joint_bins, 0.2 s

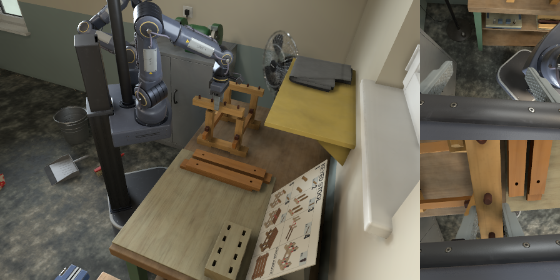R joints 59 -2 50 117 -21 63 42, 331 -305 269, 0 0 -100, -66 -75 0, 34. L joints -45 -66 -31 112 -31 99 -40, 190 382 376, 43 -44 -79, -71 -70 0, 110. Torso joints 564. Base. Camera -101 -1291 928, 30 72 -62, 94 -34 5

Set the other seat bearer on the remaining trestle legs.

119 146 134 119 113 134 148 55 128 128 128 128 128 128 128 254 128 128 128 128
